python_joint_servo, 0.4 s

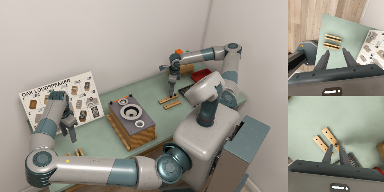R joints 110 74 -118 120 -90 79 20, 476 -434 863, 0 0 -100, 42 -91 0, 26. L joints 112 49 -107 102 -76 87 -37, 600 303 988, 0 0 -100, 100 5 0, 56. Torso joints 635. Base. Camera -169 681 1990, 46 -58 -68, -77 -64 2
right.servo_j([1.914, 1.290, -2.061, 2.091, -1.571, 1.382, 0.342])
right.gripper.move(0.026)
left.servo_j([1.959, 0.856, -1.869, 1.777, -1.330, 1.517, -0.644])
left.gripper.move(0.056)
torso.move(0.635)
base.move(0.000, 0.000, 0.000)

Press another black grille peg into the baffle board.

right.servo_j([1.873, 1.275, -2.119, 2.081, -1.625, 1.297, 0.353])
